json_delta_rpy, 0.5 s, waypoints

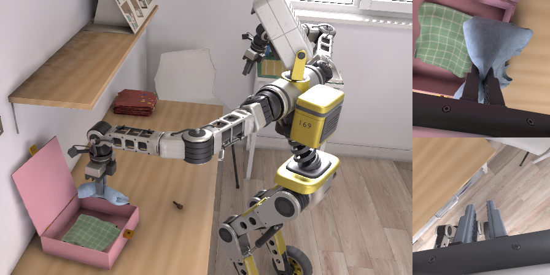R 394 -248 251, 30 2 -95, 6 -100 0, 18. L 326 651 134, 6 3 -100, 40 -92 0, 9. Base. Camera -556 1301 1002, 51 -68 -53, -78 -63 6

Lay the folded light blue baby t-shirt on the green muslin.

{"left": {"position": {"x": -29.1, "y": 65.3, "z": -39.0}, "rotation": {"roll": 0.2, "pitch": 0.0, "yaw": -0.1}, "grip": 0.06}}
